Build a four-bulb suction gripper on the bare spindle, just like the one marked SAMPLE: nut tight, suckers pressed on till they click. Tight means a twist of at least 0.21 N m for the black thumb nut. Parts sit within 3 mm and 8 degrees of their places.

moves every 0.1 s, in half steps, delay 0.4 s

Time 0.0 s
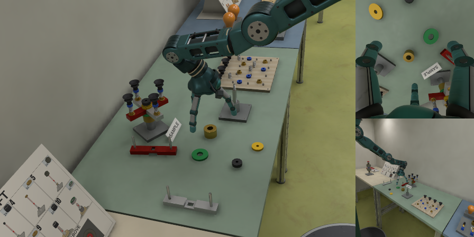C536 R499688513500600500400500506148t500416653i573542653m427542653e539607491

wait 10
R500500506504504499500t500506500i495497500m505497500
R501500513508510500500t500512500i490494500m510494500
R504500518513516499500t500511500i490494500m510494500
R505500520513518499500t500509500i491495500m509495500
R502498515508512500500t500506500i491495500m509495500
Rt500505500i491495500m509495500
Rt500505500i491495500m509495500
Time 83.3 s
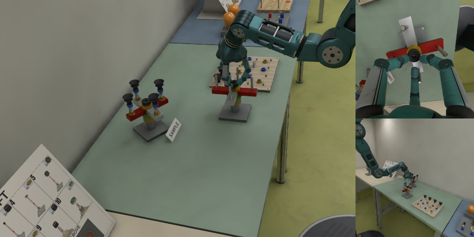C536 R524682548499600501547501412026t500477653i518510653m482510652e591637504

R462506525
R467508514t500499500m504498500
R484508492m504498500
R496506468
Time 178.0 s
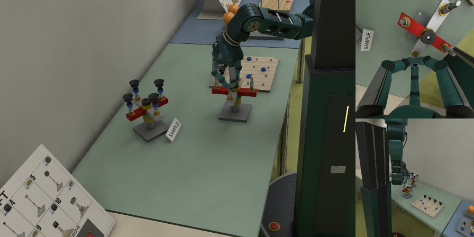C536 R520679537500600500595500469008t500489652i511506652m488507652e593640558

R500510500i488496494
Ri488496494
Ri488496494
Ri488496494
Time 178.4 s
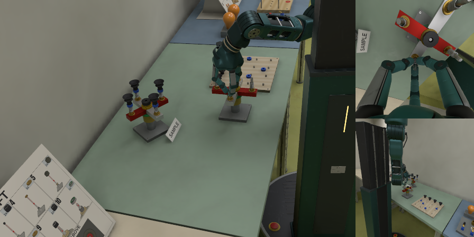C536 R520684537500600500595500469008t500489652i511506652m488507652e595641559

Ri488496494
Rt500505498i491497496m508495496
R500500500500502500500t500502500i497499499m503498499
R500500500500506500500t500499500i501500500m499500500
R500498500500506500500i501501500m499501500
R500496500500504500500t500498499i501501499m498501499
R500482500t500498499i502501499
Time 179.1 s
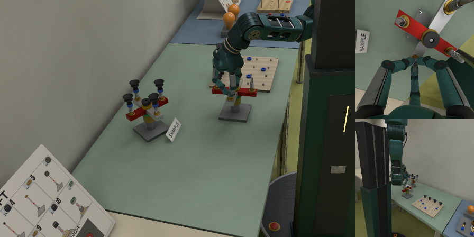C536 R520684537500600500595500469009t500489652i511506652m488507652e595641559

R500466500500502500500t500496500i503502500m497502500
R500458500t500496500
R500462500t500496501
R500476500
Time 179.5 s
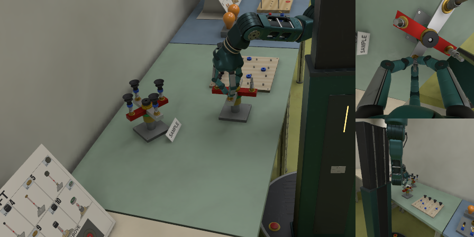C536 R520684537500600500594500465013t500487652i513507652m486508652e595641558

Ri501501500
hold
hold
Rt500496501i503502501m497502501
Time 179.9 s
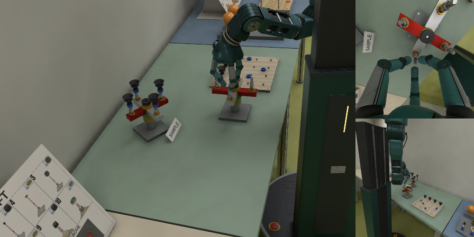C536 R520676537499600500593500464020t500482652i516509652m484509652e593640558

Rt500481505i516509505m484509505
Rt500459505i536521505m464521505
Rt500448501i546526500m452527500
Rt500458496i541523495m460523495
Rt500475494m476514494
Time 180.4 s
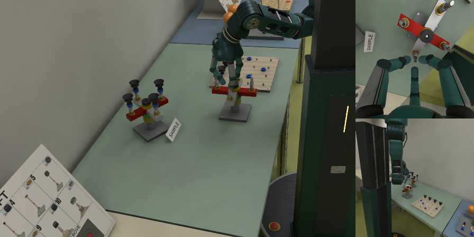C536 R520675537500600500593500464023t500480653i517510652m483510652e592640557

Rt500487496
Rt500494498
hold
hold
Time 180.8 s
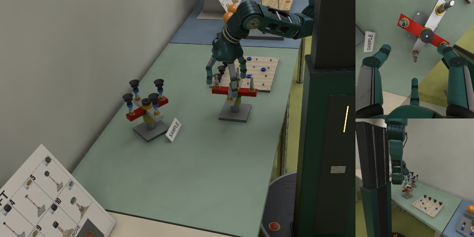C536 R520675537500600500593500464128t500427656i562536656m437536656e592640557

R501496502t500512500i495497500m505497500
R501490504t500514500i491495500m510494500
R502488509500502500500t500511500i490494500m510494500
R503488513500504500500t500507500i491495500m510494500
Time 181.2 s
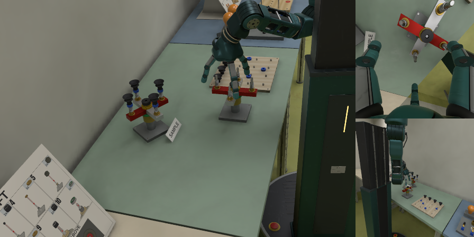C536 R520675537500600500593500464148t500414652i573542653m427542652e592640557

R505488520500506500500t500505500i491495500m510494500
R505488526500508500500t500505500i491495500m510494500
R508490533501508498500t500505500i491495500m510494500
R509490536500508500500t500507500i491495500m510494500
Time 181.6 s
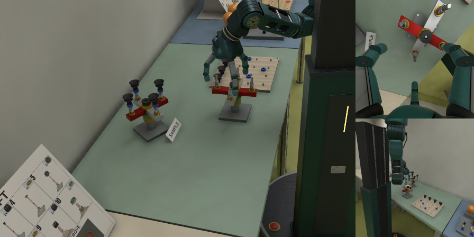C536 R520674538500600500593500464130t500427653i564537653m437537653e592640558

R510492540500510500500t500508500i490495500m510494500
R509492544500512500500t500508500i490494500m510494500
R509494546502514501500t500508500i490494499m510494495
R510498546502514501500t500508500i490494494m510494490
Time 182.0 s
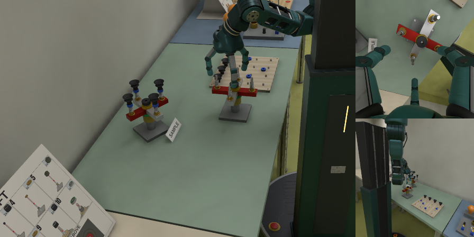C536 R521671543500600500591500459108t500434653i553531653m448530653e593640559

R510500546501512498500t500508500i490494489m510494486
R510502548501512498500t500510498i489494486m510494489
R510504548500512500500t500512492i490495489m510494493
R510504546500512500500t500512488i491495494m508495497
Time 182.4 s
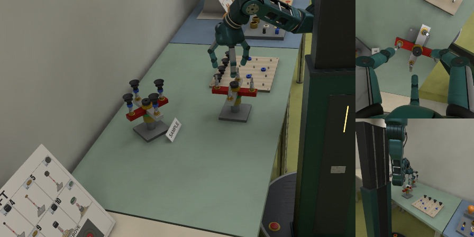C536 R523670553500600500587500452082t500444653i541524653m461522652e596641561

R510506546502512501500t500512486i493496498m505497499
R510510546502512501500t500511491
R510512546500512500500t500508496
R509512544500512500500t500506499
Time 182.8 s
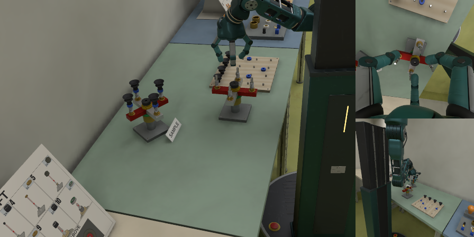C536 R526670563500600499583500444052t500457650i527516638m475515637e598642564

R509516544502512501500t500503501
R510520542502512501500t500495502i497498499m503498499
R510522542500512500500t500502499i500500501m501500500
R508524539500510500500t500503499
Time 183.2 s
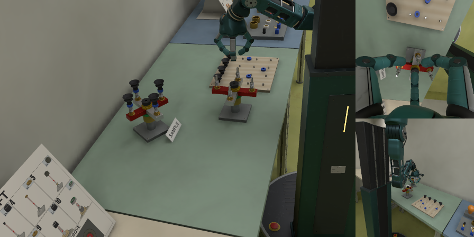C536 R528672572500600499577500437034t500472637i521512636m479512636e601642565

R509528537500510500500t500505499i501501501
R509530536502510501500
R507532535502510501500
R506534531502508501500
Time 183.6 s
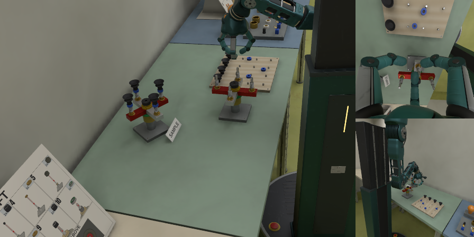C536 R530676582500600500571500430031t500472638i519511636m481511636e604642566

R505538528500508500500
R506540524500506500500
R505542522500506500500
R506544518502506501500
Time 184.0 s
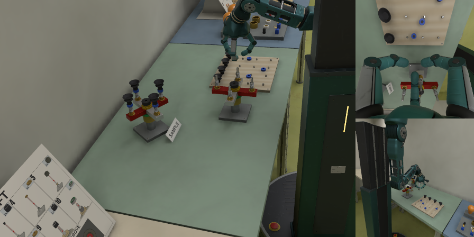C536 R532682589500600500566500425029t500477637i520512637m480511636e606642567

R505544514
R503542511500502500500
R500540508500502500500
R498536506
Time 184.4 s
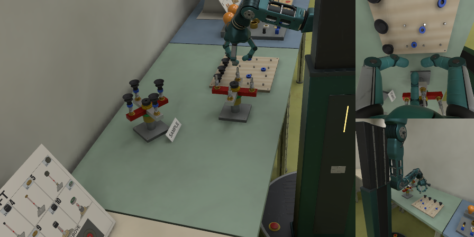C536 R533691595500600499562499422029t500477637i520512637m480511636e608642567

R501532502
R501528502
R502524501
R500520500
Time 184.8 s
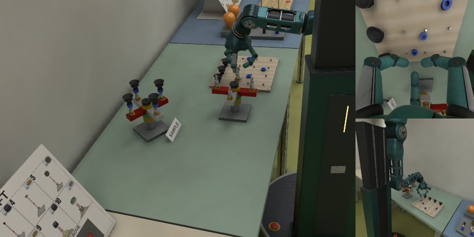C536 R534700597501600500560499420029t500477637i520512637m480511636e608642567

R500516500
R500512500
hold
R500502500
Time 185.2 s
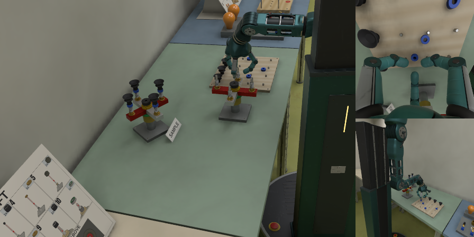C536 R534706598500600500560500420029t500477637i520512637m480511636e608642567

hold
R500500500
R500502500
R500510500
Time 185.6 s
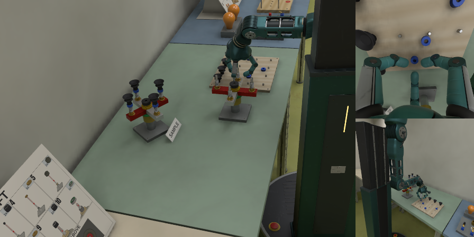C536 R534709598500600500560500420029t500477637i520512637m480511636e607642567

R500522500
R500528500500502500500
R498528499
R500520500
R500512500
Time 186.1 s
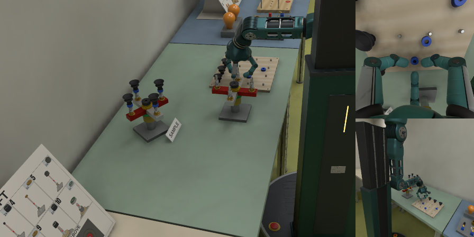C536 R534711598500600500560500420029t500477637i520512637m480511636e607642567

R500506500
hold
hold
Rt500504500i496497500m504498500
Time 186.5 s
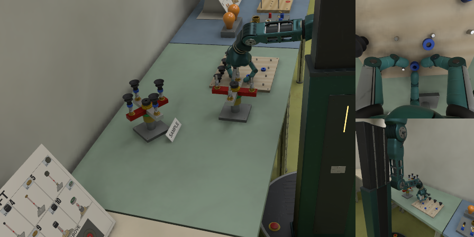C536 R534716598500600500560500420029t500477637i520512637m480511636e606642567

hold
Rt500504500i496497500m504498500
Rt500504500i496498500m504498500
Ri496498500m504498500
Rt500503500
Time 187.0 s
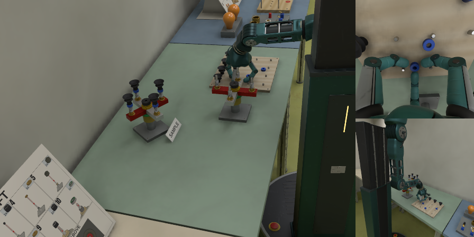C536 R534716598500600500560500420028t500478636i519511636m481511636e606642567

Rt500500499i498499499m502499499
Rt500502498i496498497m504498497
Ri495497496m505497496
Ri496498497m504498497
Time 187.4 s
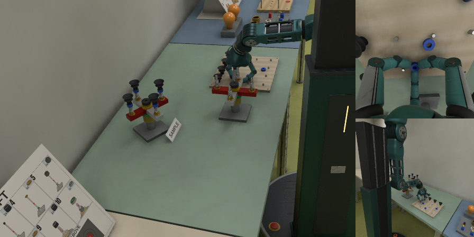C536 R534716598500600500560500420017t500483636i515508636m485508636e606642567

hold
hold
R500496500
R500492500
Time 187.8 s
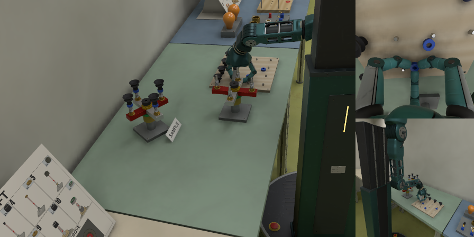C536 R534716598500600500560500420016t500483636i514508636m486508636e606642567

R499488502
R500484500
R500476500
R501464498
R500446492500496500500
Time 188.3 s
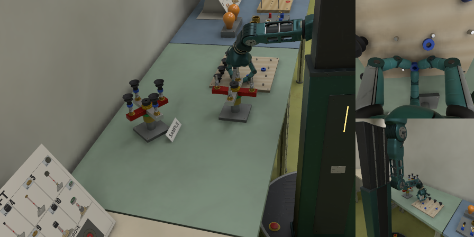C536 R534716598500600500560500420016t500483636i514508635m486508635e606642567

R498428483500494500500
R496416470500490500500
R495410457500486500500
R494412445498482499500
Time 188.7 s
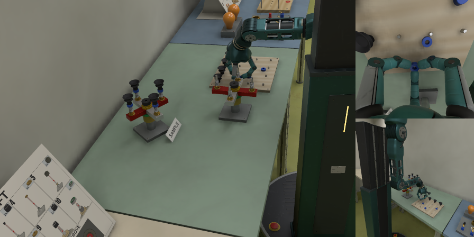C536 R534710598500600500560500420016t500483636i514508635m486508635e607642567

R492418436499480498500
R490424429501478498500
R489430425500476500500
R491446425498476499500
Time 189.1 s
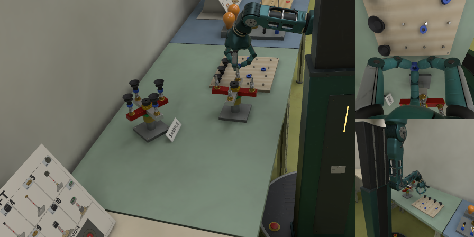C536 R533693592499600501565501424016t500483636i514508635m486508635e609642566

R492464430499478498500
R495490449499484498500
R497510472498492499500
R499512489
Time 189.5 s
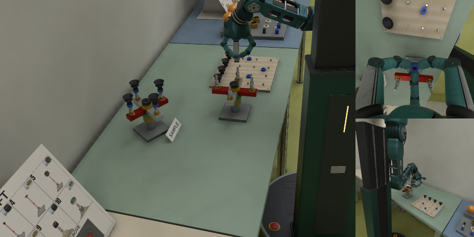C536 R531676577499600501576501436016t500483636i514508635m486508635e607642566

hold
hold
R499512502
R499522502
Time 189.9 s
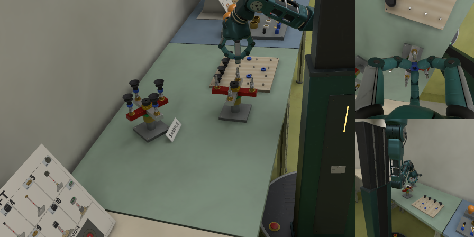C536 R530673566500600501583500445016t500483636i514508635m486508635e604642565

R502528501
R500528500
R500522500
R500514500
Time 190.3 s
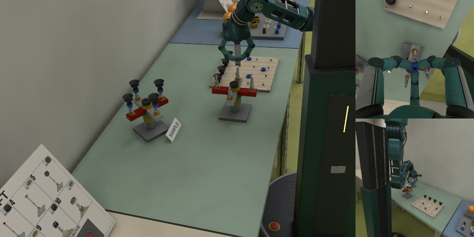C536 R530675566500600500584500445016t500483636i514508635m486508635e605642565

R500512500t500502498i497497498m503497498
R500510500
R500506500i497497498m503497498
Ri497497498m503497498
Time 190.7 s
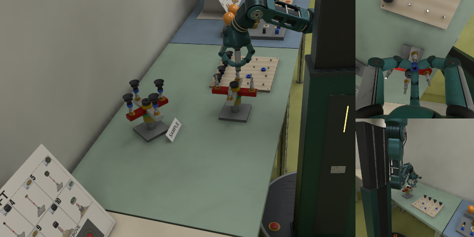C536 R530680566500600500584500445016t500483636i514508635m486508635e607642565

Rt500502499i497497498m503497498
Ri497497498m503497498
R500502500i497497498m503497498
R500508500i497497498m503497498
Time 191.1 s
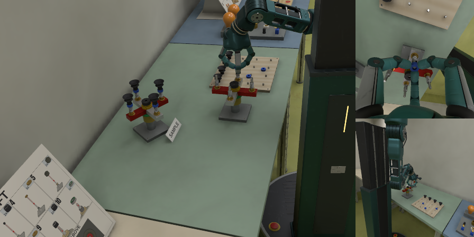C536 R530682566500600500584500445016t500483635i514508635m486508635e607642565

R502512501i497497498m503497498
R502514501i497497498m503497498
R500512500i497497498m503497498
Ri497497498m503497498
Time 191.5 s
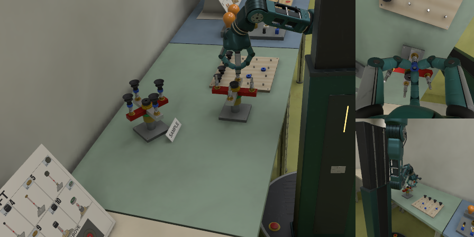C536 R530683566500600500584500445016t500483635i514508635m486508635e607642565

R500502500i497497498m503497498
Ri497497498m503497498
Ri497497498m503497498
Ri498498498m502498498
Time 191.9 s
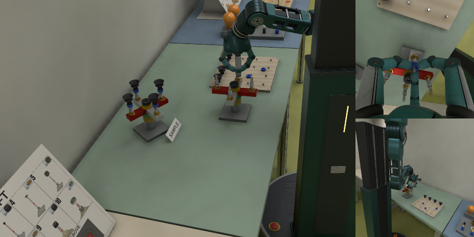C536 R530685566500600500584500445016t500483635i514508635m486508635e608642566

R500500500500502500500t500501500i499499500m501499500
R500500500500506500500t500499500i501500500m499500500
R500500500500506500500t500498500i501501500m499501500
R500496500500504500500t500498500i502501500m498501500
R500484500t500497500i502501500m498501500
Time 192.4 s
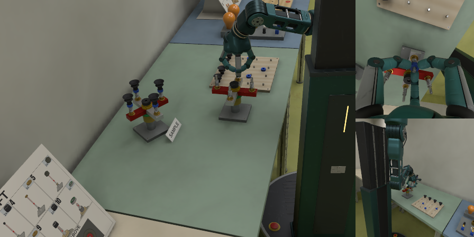C536 R530685566500600500584500445016t500483635i514508635m486508635e608642566

R499466502500502500500t500496500i504502500m496502500
R503450511500506500500i504502500m496502500
R510444525500512500500t500498501
R519470555500524500500m498501501
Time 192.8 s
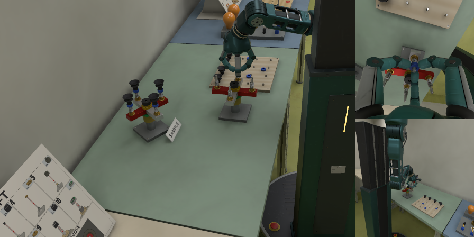C536 R530685566500600500582500442019t500481635i515509636m485509636e608642565

R525504583501538498500i501501501
R531532593501542498500
R532548591500542500500
R529560584500540500500
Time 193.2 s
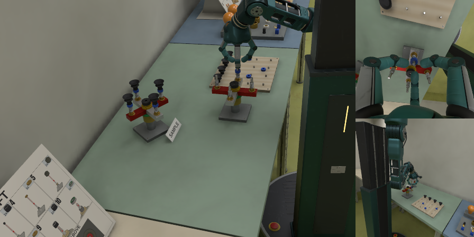C536 R531676568499600500579501438028t500477636i519511636m481511636e606642565

R527566579502536501500
R524574573502534499500
R520580563502530499500
R514578549502522501500
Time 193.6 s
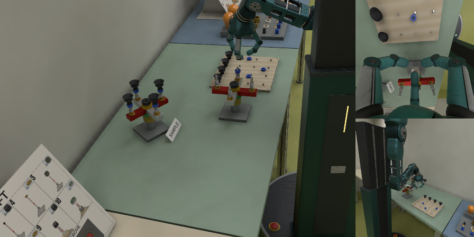C536 R537680587500600499558499419029t500477636i520511637m480511637e610642566

R510574534502516501500
R506560518
R503540505
R502520501
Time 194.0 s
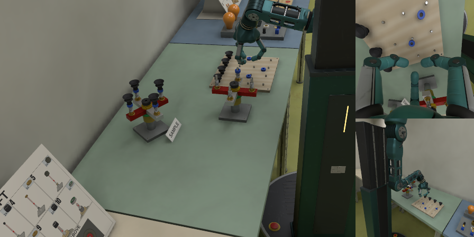C536 R543696602501600499536499407029t500477636i520512637m480511637e611642566

hold
R500502500
hold
R500502500
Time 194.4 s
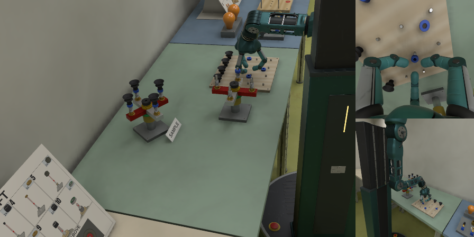C536 R544708607500600499529499404029t500477636i520512637m480511637e610642566

R500510500
R500522500
R500528500
R498528499
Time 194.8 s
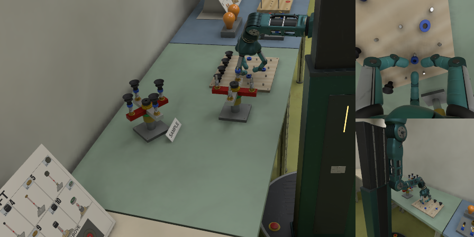C536 R544709607500600500529500404029t500477636i520512637m480511637e610642566

R498522499
R500512500
R500506500
hold
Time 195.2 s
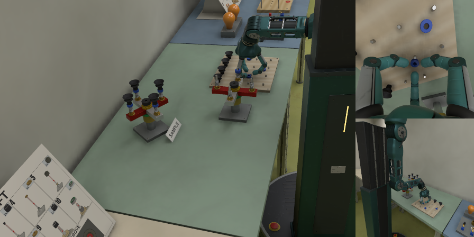C536 R544713607501600500529500404029t500477636i520512637m480511637e609642566

hold
Rt500503500i498499500m502499500
Rt500505500i496498500m504498500
hold
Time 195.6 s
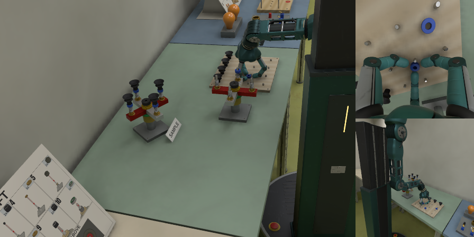C536 R544716606500600500529500404029t500477636i520512636m480511636e609642567

Rt500504500i496498500m504498500
Ri496498500m504498500
Rt500503501i496498501
Rt500499500i499500500m501500500
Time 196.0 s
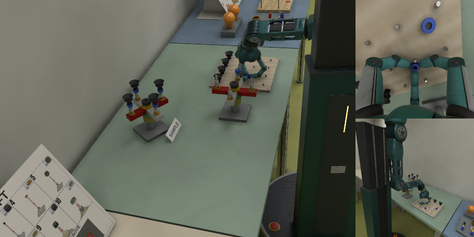C536 R544716606500600500529500404023t500481636i518510636m483510636e608642567

Rt500501498i497498497m503498497
Rt500502498i496498497m504498497
Rt500503498i495497497m505497497
Rt500503499i496498498
hold
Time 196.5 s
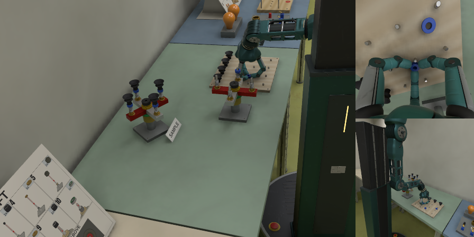C536 R544716606500600500529500404017t500484636i515508637m485508636e608642567

Rm504498498
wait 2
R500498500
R500494500
R500488500
R500484500
R500476500
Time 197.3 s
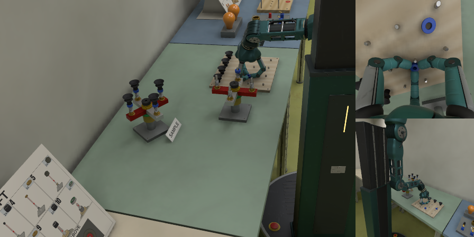C536 R544716606500600500529500404015t500484635i514508635m486508635e608642567

R501466498
R499448487500496500500
R498434475500490500500
R498428454500482500500
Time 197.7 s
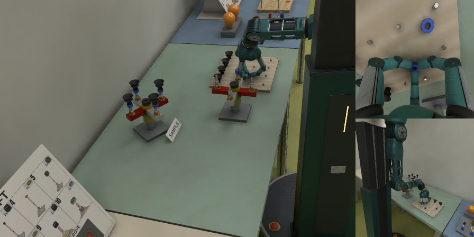C536 R544714606500600500529500404015t500484635i514508635m486508635e609642566

R496428437500476500500
R495434424500472500500
R495440418498470499500
R496446414498468499500
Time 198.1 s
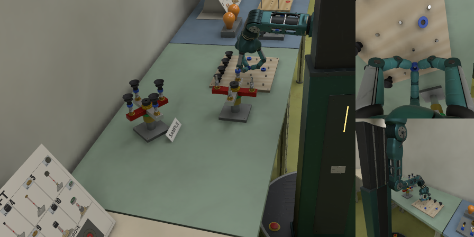C536 R544704604500600500532500405015t500484635i514508635m486508635e612642565

R495450410498466499500
R494456407498464499500
R492458405498464499500
R493462403498464499500
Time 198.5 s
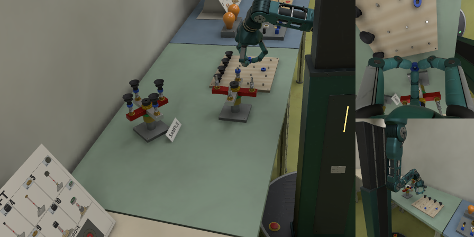C536 R543689589499600501550501413015t500484635i514508635m486508635e616642565

R492466405499464498500
R494474414499466498500
R495480424498472499500
R496494445498480499500
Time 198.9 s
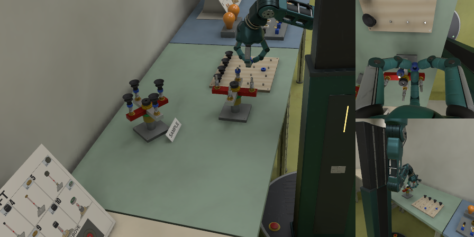C536 R541679569499600501570501429015t500484635i514508635m486508635e616642567

R499504467498488499500
R500506485498494499500
hold
hold
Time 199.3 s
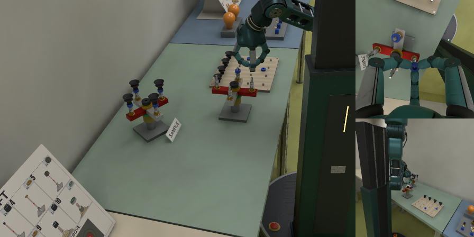C536 R540673551500600501585501448015t500484635i514508635m486508635e610642566

R498510501
R498522501i497497498m503497498
R500528500i497497498m503497498
R500526500i497497498m503497498
